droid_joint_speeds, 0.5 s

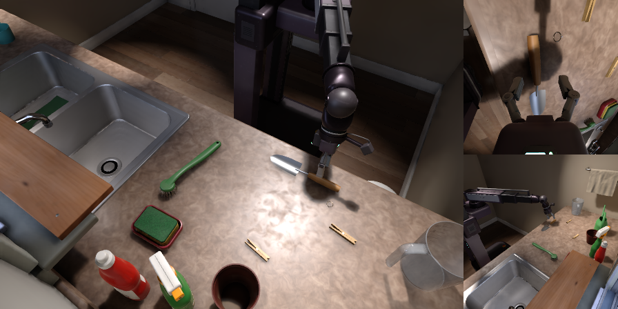R joints 65 117 121 -1 -68 113, 377 -720 55, 14 -35 -92, 1 -93 36, 56. Torso joints 646. Camera 423 -1250 748, -33 50 -80, 84 55 0

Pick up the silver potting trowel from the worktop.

[0.00, 0.000, 0.000, 0.00, 0.00, 0.00, 0.20, -0.011]
